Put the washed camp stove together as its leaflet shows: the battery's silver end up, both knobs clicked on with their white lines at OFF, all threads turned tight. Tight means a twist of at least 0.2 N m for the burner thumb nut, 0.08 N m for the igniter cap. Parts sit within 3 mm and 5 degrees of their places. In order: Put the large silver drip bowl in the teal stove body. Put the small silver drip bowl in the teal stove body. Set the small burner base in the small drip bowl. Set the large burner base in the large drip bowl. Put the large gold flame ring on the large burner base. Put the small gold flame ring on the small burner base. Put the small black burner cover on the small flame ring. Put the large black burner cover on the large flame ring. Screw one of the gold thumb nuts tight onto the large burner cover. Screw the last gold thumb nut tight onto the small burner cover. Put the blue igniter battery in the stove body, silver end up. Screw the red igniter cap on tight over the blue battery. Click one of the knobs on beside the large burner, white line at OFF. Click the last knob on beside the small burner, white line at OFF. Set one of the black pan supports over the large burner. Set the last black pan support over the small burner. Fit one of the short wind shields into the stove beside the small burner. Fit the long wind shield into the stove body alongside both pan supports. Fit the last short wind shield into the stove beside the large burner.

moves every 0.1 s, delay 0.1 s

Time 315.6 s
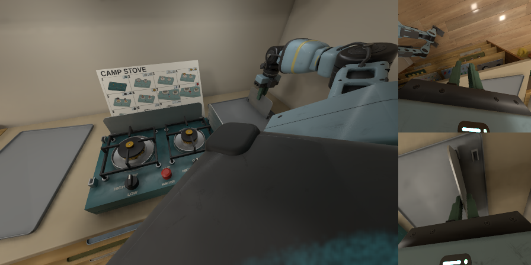C547 R583603412500600500595500532005e599535337 L397567202500600501402499522018e401537129 E446546

hold
hold
hold
R500492500
R499482500
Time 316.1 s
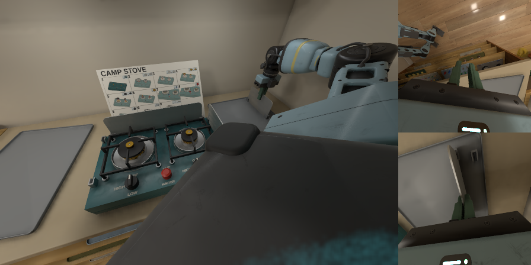C547 R583603412500600500595500532003e599535337 L397567202500600501402499522018e401537129 E446546

R498470498
R493463496
R479465491e503496497
R464472485
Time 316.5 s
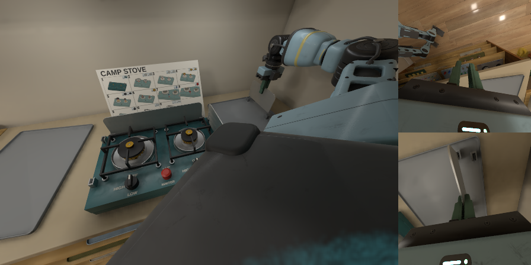C547 R582592411500600500595500531003e600532336 L397567202499600501402499522018e401537129 E446546

R456477482
R454479481
R453480480499500500500
R453480480
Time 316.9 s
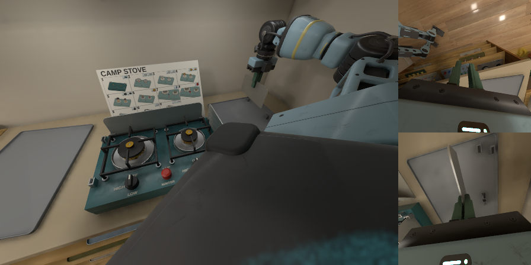C547 R564581404500600501595500531003e600531335 L397567202499600501402499522018e401537129 E446546

R454479480e489514512
R457480480e486519515
R472486487
R487493494
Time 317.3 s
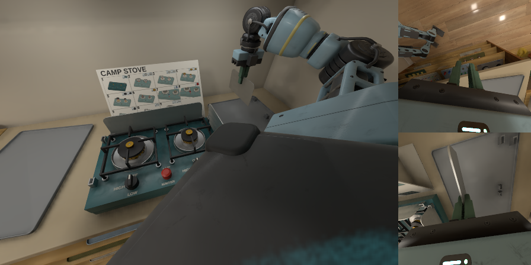C547 R544571395500600500595500531003e596536340 L397567202500600500402499522018e401537129 E446546

R494498497
R495497498
R494497497
R494497497
